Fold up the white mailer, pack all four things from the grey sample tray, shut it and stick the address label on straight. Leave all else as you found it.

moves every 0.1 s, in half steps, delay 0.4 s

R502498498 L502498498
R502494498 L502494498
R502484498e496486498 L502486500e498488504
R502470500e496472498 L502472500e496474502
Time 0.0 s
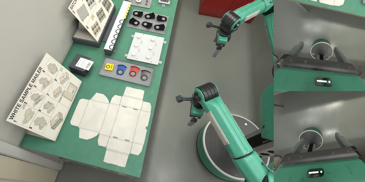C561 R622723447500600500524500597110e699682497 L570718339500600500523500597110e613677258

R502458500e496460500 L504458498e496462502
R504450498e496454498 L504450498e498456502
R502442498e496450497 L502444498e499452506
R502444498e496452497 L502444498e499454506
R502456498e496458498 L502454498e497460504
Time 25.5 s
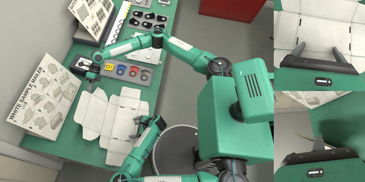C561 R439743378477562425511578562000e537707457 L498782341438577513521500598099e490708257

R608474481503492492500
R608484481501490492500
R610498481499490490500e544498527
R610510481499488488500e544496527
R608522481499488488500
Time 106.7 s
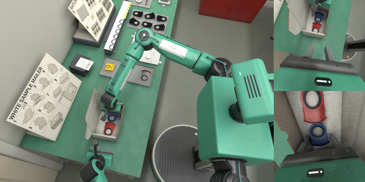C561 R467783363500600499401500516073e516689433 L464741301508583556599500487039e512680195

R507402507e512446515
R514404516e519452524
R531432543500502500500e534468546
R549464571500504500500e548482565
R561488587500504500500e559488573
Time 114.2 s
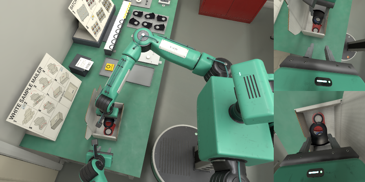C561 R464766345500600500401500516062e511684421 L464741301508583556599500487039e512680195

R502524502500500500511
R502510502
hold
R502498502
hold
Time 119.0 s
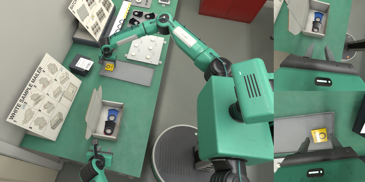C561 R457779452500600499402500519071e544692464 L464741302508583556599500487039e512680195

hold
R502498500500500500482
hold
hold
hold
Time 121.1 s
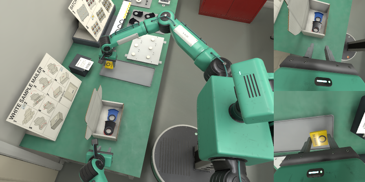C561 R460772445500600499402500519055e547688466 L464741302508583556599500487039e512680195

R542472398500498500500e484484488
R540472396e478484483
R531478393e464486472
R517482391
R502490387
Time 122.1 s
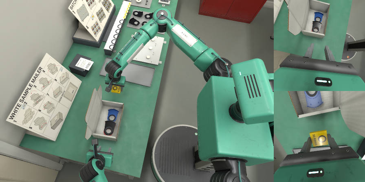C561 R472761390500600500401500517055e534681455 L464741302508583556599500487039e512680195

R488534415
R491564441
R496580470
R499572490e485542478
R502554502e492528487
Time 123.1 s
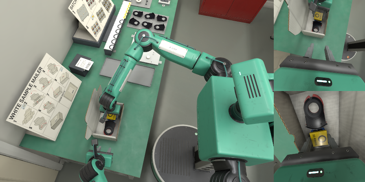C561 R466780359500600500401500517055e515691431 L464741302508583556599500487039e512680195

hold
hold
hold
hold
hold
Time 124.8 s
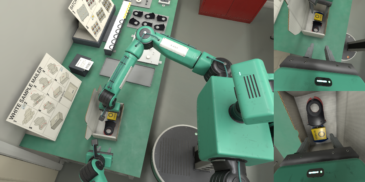C561 R467766361500600500401500517073e518682435 L464742301508583556599500487039e512680195

R519442590494500501500
R513446587490500501495e564492563
R496456567478500503500e557506554
R483470546468500502495e548520545 L498498500
R473480527464500502500e534528532 L475492507500502500500
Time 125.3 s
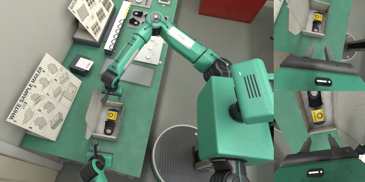C561 R471750378499600499401500517059e529675449 L464741302508583556599500487039e512680195

R470486520462500505495e525530523 L449486512
R467486514462500505500 L429480517500504498500
R467486512462500505496 L424478519
R463486511464500504500 L422482524500502498500e458500566
R455490510466502504500 L426490523500502498500
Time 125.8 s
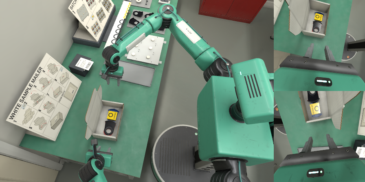C561 R469740394497597475401501516044e545679464 L461740302508583556599500486039e509680198

R450498504476502505500 L442498521
R451506496e463512474 L460504515
R471506491 L481506506
hold
R504498498500500500500
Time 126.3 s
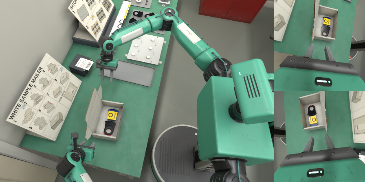C561 R458737397493584446401502517040e546687465 L441737308512583555599497483039e500681213

R504496500
hold
hold
hold
L502498500
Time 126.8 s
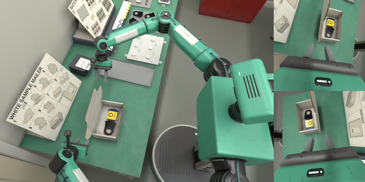C561 R453738397492583444401502516040e543687463 L437738310511583555599498483039e499682215

R502498498
hold
R502498498
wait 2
R499514488500498500493 L503512510500500500494
R497528478500498500490 L506528519500502500491
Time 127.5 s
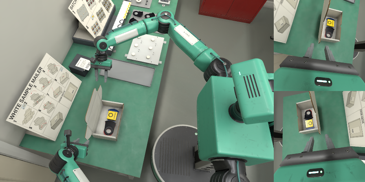C561 R452739396493583444401502516040e543688463 L437738310511583555599498483039e499682215

R497536474 L507538523
R497534476 L505534522
R499530478 L506528519
R502524482 L508524517e490512519
R503512490 L505514509e494502515
R501502494500500500497 L502504502500500500497e495500511
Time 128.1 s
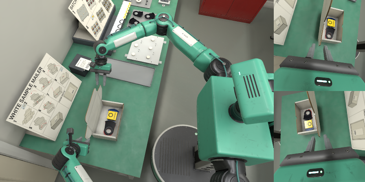C561 R451745392493583444401502515030e540691461 L438745314512583555598498482030e497685218

L502498498e495504509
L502496500500500500473e497506506
R502500500500500500473 L502498500
hold
hold
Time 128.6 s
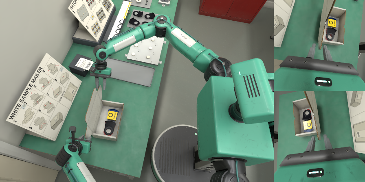C561 R451749390493583444401502515027e539692460 L438748317512583555598497482027e496686220

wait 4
L504498498
hold
hold
hold
R512498497500516502500 L510498499500484502500
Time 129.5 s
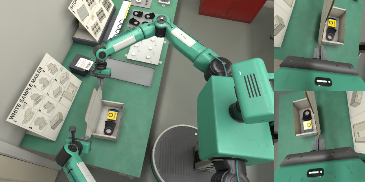C561 R451749390493583444401503515002e539692460 L438748317512583555598498482002e496686220

R520498496498532504500 L518498498502468504500
R525498493499538506500e536488530 L526498499503460506500
R523498493497538506500e533484524 L524498499504460503500e518468470
R519498492497540504500 L522498501504460503500e515464478
R519498492497540504500 L520500502504462503500e512462486
R519498490497540506500 L521500504505462505500
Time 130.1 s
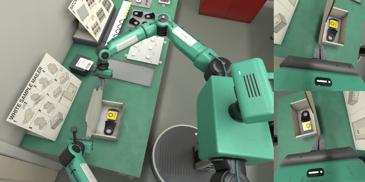C561 R453749389484582446404501529002e544690464 L441748317502583556600500497002e499683214

R519500488495540507500 L521500504505460505500
R518500486495540507500 L521502506504460503500
R518500486495538507500 L521502506504460503500e499474512
R516500484495538507500 L519502508507460505500e497502504
R514502484495538505500 L519502508507460505500
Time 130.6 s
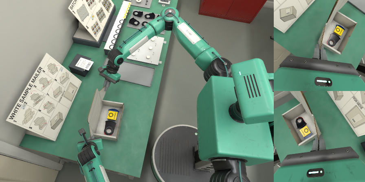C561 R458749387462580455421496561002e551685468 L446748317478580556595504531002e503670211

R514502482493540507500 L517502510507460505500
R512500482493540507500 L516500512509460505500
R512500480493538507500 L514500512509462507500
R510500481493538509500 L514500512509462507500
R510502481493538509500 L514500514509462507500
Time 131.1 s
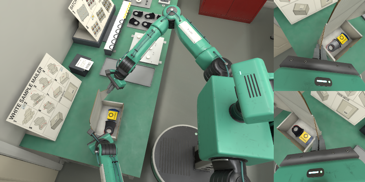C561 R462750384444577469446494584002e552686469 L451749319457577547578506562002e502669213

R508502481493538507500 L514502514509462507500e479530539
R508502481493536507500 L512502515509462507500
R506502481493536509500e457522465 L510502517509462507500
R506502479493538509500e453518461 L508500517509462505500
R504502479493538507500 L508502517509464505500
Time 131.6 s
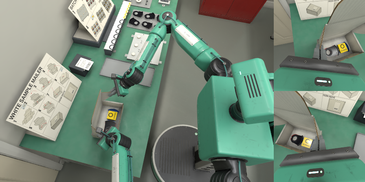C561 R464750380431571489480495598002e545693464 L454749322438571533551505586002e497679218

R504504479493536509500 L510502515509464507500
R504504481494532513500 L510504515507468511500
R510512487499520522500 L513512508507480521500e487526544
R517520492504506532500 L518518502506494532500
R522524497506496535500 L520524496503504538500
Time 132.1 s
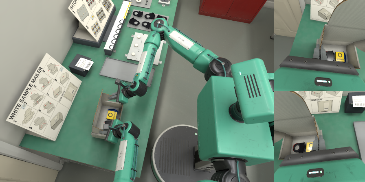C561 R465751375426566511514499599002e533698454 L456750326426566514519500598002e492686232

R520526500509492537500 L519524494501508538500
R516526502510490535500e508534501 L515524492501510538500e499534512
R514524502512490531500e506528499 L513524492498510534500e499528512
R510516501508492519500e504516500 L507514495498508520500
R506506499503496508500
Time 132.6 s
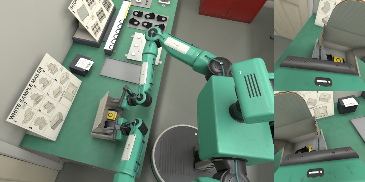C561 R468755373413546520525504597002e531708450 L460754327411546509509496600002e491694239

L502498500500500502500
L502498500
hold
L502498500500500500510
hold
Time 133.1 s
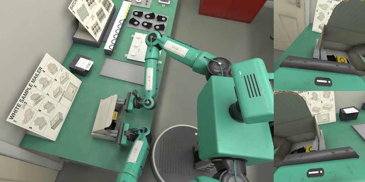C561 R470759374405528517518501598002e532712450 L462758326405527515515499599002e491698240

hold
hold
hold
L508496497
L518494496
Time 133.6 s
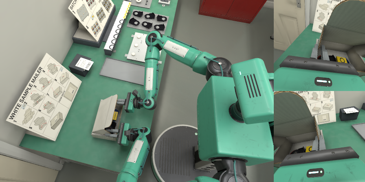C561 R470759373405528517518501598002e532712450 L462758326405527514515499599012e491699241

L532490494
L543486493e498496502
L551484492
L549482490498502500504
L525480473489510495500
Re500500500 L497478456481518490505e512432434
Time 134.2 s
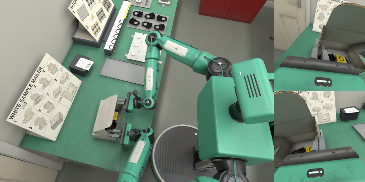C561 R470759373405528516518502598002e533712451 L467757325405527515515499599012e491699240

L482476450474524487500e521412421
L481474456474524487505
L482472470474524487500e530434430
L484468484474524487504e531448438
L483464496474524487500
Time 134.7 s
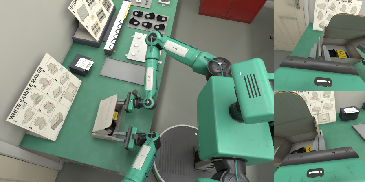C561 R470759373405528517518501598002e533712451 L471752318409535522526510596020e493688230

L484462502474524487504
L484462504474524487500
L484462502474524487505
L484462502472524487500e524430497
L486464502472524487504e522444495
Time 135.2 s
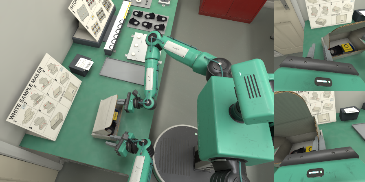C561 R470759373405528517518501598002e533712451 L467744314419551530548527584033e500671217

L486464502474524485500e521456493
L486464500474524485505e520458498
L486462500474524487500e519450510
L486462504474526487504e516452516
L487466508474524487500e508468517
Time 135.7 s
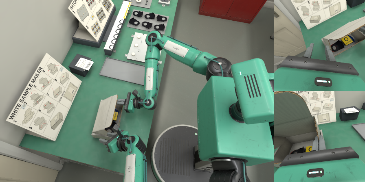C561 R470759373405528517518501598002e532712451 L462734314433567532568538563042e506654215

L487468512474524487505e497484525
L490474519472526487500e490484535
L493478527472526487504
L495484539474524487500
L496488549474524487504
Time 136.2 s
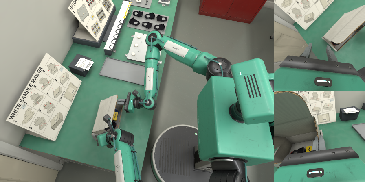C561 R470759373405528517518501598002e532712451 L458725316448581528583541537056e509644218

L497492555474524487500
L497494559474524487505
L499494561474526487500e475506590
L499496559476524489500e479508591
L501506558481518492500e482514585
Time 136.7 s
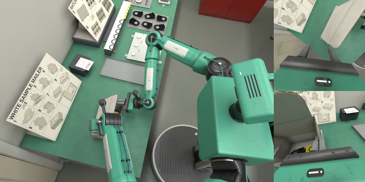C561 R470759373405528517518501598002e532712450 L456722326463591517593536508064e505641233

L505520554487512494500e483522575
R502498498 L516524532494506497500
L527524507498502498500
L535526492500500496500
L535528490499500490500
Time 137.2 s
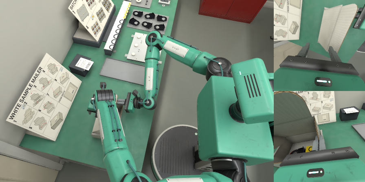C561 R470759374405528517518501598002e532712450 L456723342474596505595526485069e500644255

L531532492498500484500
L526538495498500482500
L520542496498500482500
L513544494498500486500e485532510
L507546495496500486500e486534514
